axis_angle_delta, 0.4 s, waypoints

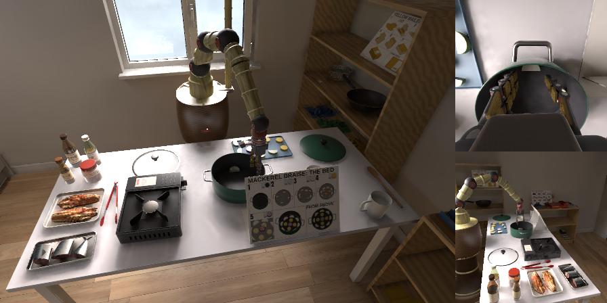R 664 222 105, 1 0 -100, 100 2 1, 64. Base. Camera 1608 -87 1022, -76 13 -63, 17 99 -1

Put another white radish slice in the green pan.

position: -6.3 -0.6 5.4; rotation: -0.02 0.97 -0.26 0.4; gripper: 7.6
base: 0.0 0.0 0.0
